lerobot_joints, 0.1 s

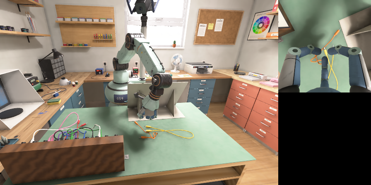R joints -19 50 71 -14 73 -102, 527 126 933, -22 -29 -93, -62 78 -9, 20, tips 0 -18 132, 16 9 132, -15 9 133. Torso joints 307. Base. Camera 1140 12 1339, -92 13 -38, 13 99 1
{"j1.pos": -18.5, "j2.pos": 49.6, "j3.pos": 71.4, "j4.pos": -14.0, "j5.pos": 72.5, "j6.pos": -102.2, "grip.pos": 14, "thumb_x.pos": 0.0, "thumb_y.pos": -18.1, "thumb_z.pos": 132.5, "index_x.pos": 15.7, "index_y.pos": 8.7, "index_z.pos": 132.4, "middle_x.pos": -15.4, "middle_y.pos": 9.1, "middle_z.pos": 132.7, "t1.pos": 307.4, "forward.pos": 0.0, "left.pos": 0.0, "turn_left.pos": 0.0}

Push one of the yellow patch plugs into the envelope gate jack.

{"j1.pos": -23.0, "j2.pos": 51.5, "j3.pos": 71.1, "j4.pos": -17.4, "j5.pos": 73.8, "j6.pos": -117.7, "grip.pos": 14, "thumb_x.pos": 0.0, "thumb_y.pos": -18.5, "thumb_z.pos": 132.6, "index_x.pos": 16.0, "index_y.pos": 8.8, "index_z.pos": 132.5, "middle_x.pos": -15.5, "middle_y.pos": 8.4, "middle_z.pos": 132.4, "t1.pos": 307.3, "forward.pos": 0.0, "left.pos": -0.1, "turn_left.pos": 0.0}
